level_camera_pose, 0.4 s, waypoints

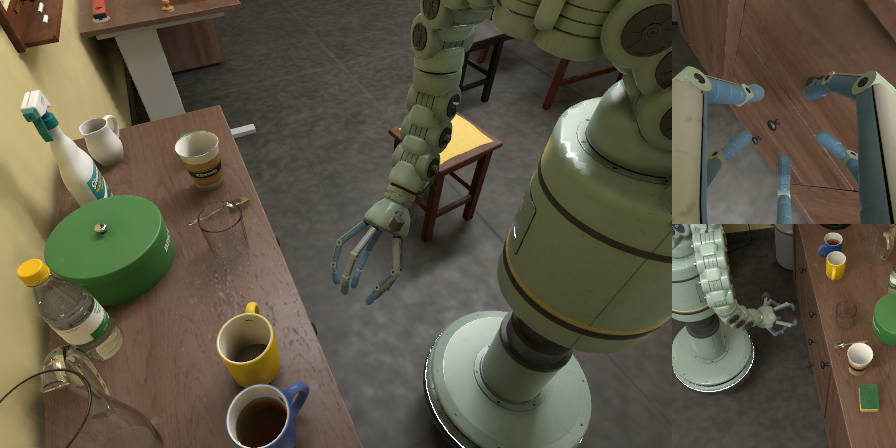R 16 721 473, -43 67 -60, -57 31 76, 74, tips 0 -43 191, 41 -13 192, 25 35 191, -26 35 192, -41 -13 191. Camera 851, -3 74 67, 100 4 0
R504680368457567440443531576074t500500500i500500500m500500500r500500500l500500500

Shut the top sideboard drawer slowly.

done
